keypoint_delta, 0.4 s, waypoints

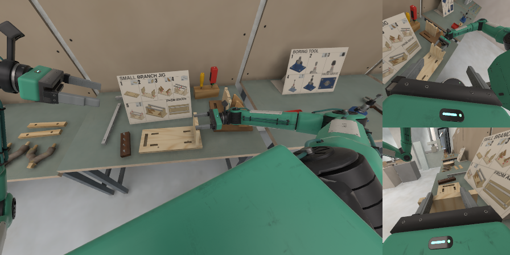R 30 526 451, -99 9 -9, -9 0 100, 69. L -270 230 303, 80 52 30, 46 -21 -87, 110. Base. Camera 679, 0 79 62, 100 0 0

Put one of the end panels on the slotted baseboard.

R500515499499503511501502491 L499501501501499501501500500 B500500500
